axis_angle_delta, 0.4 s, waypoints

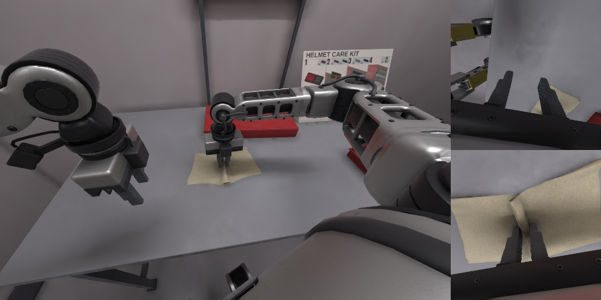R 410 -193 20, 0 0 -100, -30 -95 0, 13. L 341 39 142, 0 0 -100, 95 -32 0, 41. Base. Head -28 45. Camera 112 -39 416, 62 -34 -70, -48 -88 0

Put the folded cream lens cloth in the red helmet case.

right position: -0.6 0.1 -0.4; rotation: 0.01 0.91 -0.41 0.4; gripper: 1.3
left position: 0.1 0.0 0.0; rotation: -0.30 0.95 -0.01 0.2
base: 0.0 0.0 0.0
